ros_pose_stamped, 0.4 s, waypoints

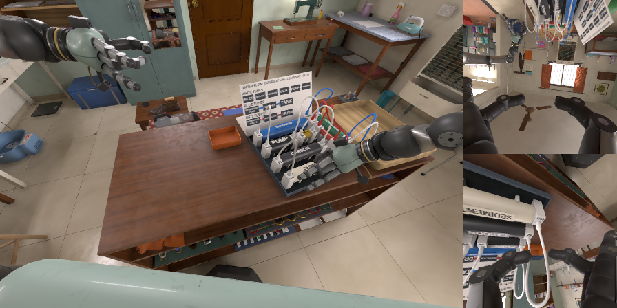R 497 -235 1000, 23 56 -79, -84 52 13, 24, tips 0 -22 129, 23 101 131, 0 20 130, -23 103 129. L 535 239 1316, 22 -96 -17, 97 23 -1, 43, tips 0 31 129, 23 -102 129, 0 -29 131, -23 -103 129. Base. Head 6 50. Camera 130 7 1476, 63 6 -77, 10 -100 0
right_pose: {position: {x: 0.4973, y: -0.2352, z: 1.0003}, orientation: {x: -0.443, y: 0.837, z: 0.206, w: 0.247}}
right_gripper: {position: 0.0241}
right_thumb: {thumb_x: 0.0000, thumb_y: -0.0219, thumb_z: 0.1287}
right_index: {index_x: 0.0230, index_y: 0.1007, index_z: 0.1310}
right_middle: {middle_x: 0.0000, middle_y: 0.0199, middle_z: 0.1304}
right_ring: {ring_x: -0.0230, ring_y: 0.1026, ring_z: 0.1290}
left_pose: {position: {x: 0.5349, y: 0.2387, z: 1.3161}, orientation: {x: 0.472, y: 0.603, z: -0.402, w: 0.501}}
left_gripper: {position: 0.0428}
left_thumb: {thumb_x: 0.0000, thumb_y: 0.0312, thumb_z: 0.1292}
left_index: {index_x: 0.0230, index_y: -0.1022, index_z: 0.1290}
left_middle: {middle_x: 0.0000, middle_y: -0.0293, middle_z: 0.1306}
left_ring: {ring_x: -0.0230, ring_y: -0.1027, ring_z: 0.1290}
base: {forward: 0.0000, left: 0.0000, turn_left: 0.000}
head: {pan: 0.097, tilt: 0.881}

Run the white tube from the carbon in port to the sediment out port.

right_pose: {position: {x: 0.4905, y: -0.2542, z: 1.0979}, orientation: {x: -0.448, y: 0.836, z: 0.203, w: 0.245}}
right_thumb: {thumb_x: 0.0000, thumb_y: -0.0220, thumb_z: 0.1294}
right_index: {index_x: 0.0230, index_y: 0.1026, index_z: 0.1295}
right_middle: {middle_x: 0.0000, middle_y: 0.0200, middle_z: 0.1303}
right_ring: {ring_x: -0.0230, ring_y: 0.1022, ring_z: 0.1294}
left_pose: {position: {x: 0.5349, y: 0.2389, z: 1.3161}, orientation: {x: 0.472, y: 0.603, z: -0.403, w: 0.501}}
left_gripper: {position: 0.0430}
left_thumb: {thumb_x: 0.0000, thumb_y: 0.0311, thumb_z: 0.1293}
left_index: {index_x: 0.0230, index_y: -0.1023, index_z: 0.1290}
left_middle: {middle_x: 0.0000, middle_y: -0.0294, middle_z: 0.1306}
left_ring: {ring_x: -0.0230, ring_y: -0.1035, ring_z: 0.1285}
